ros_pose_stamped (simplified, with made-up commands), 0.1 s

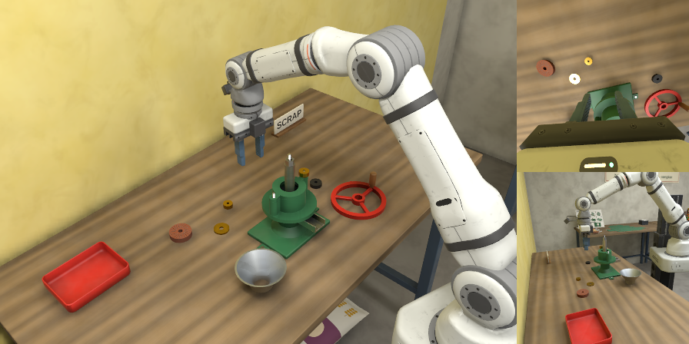R 212 -592 997, 0 1 -100, -98 -17 0, 45. Base. Camera 644 321 1709, -35 -72 -60, -88 46 -3
pose: {position: {x: 0.2125, y: -0.5919, z: 0.9968}, orientation: {x: -0.766, y: 0.642, z: 0.004, w: 0.003}}
gripper: {position: 0.0445}
base: {forward: 0.0000, left: 0.0000, turn_left: 0.000}

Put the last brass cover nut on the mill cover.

pose: {position: {x: 0.2331, y: -0.6103, z: 0.9609}, orientation: {x: -0.814, y: 0.581, z: 0.005, w: 0.003}}
base: {forward: 0.0001, left: 0.0000, turn_left: 0.000}
